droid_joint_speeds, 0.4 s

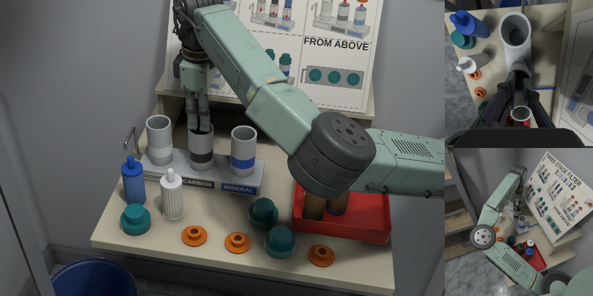R joints -52 113 79 88 67 101 133, 745 39 157, 0 0 -100, 13 -99 0, 12. Torso joints 558. Base. Camera 398 799 791, 28 -71 -65, -93 -38 1

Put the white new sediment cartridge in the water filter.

[0.00, 0.00, 0.00, 0.00, 0.00, 0.00, 0.00, 0.76, 0.000, 0.000, 0.000, 0.000]
